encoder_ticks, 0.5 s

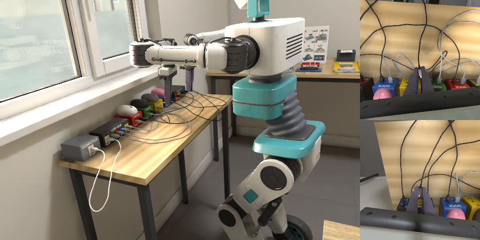R joints 92 32 -92 90 -94 86 -122, 530 -141 69, 12 0 -99, -2 100 0, 10. L joints 95 27 -94 98 88 -89 93, 477 100 74, 10 5 -99, -38 93 1, 10. Torso joints 294. Base. Camera -408 1071 471, 60 -71 -36, -78 -62 -9
3097,2408,1003,3073,977,3021,656,10,3128,2354,979,3162,3047,1039,3109,10,294,0,0,2048

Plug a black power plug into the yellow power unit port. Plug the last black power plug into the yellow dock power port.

3062,2376,996,2977,967,2977,476,0,3078,2251,970,3002,3006,1089,2940,0,294,0,0,2048
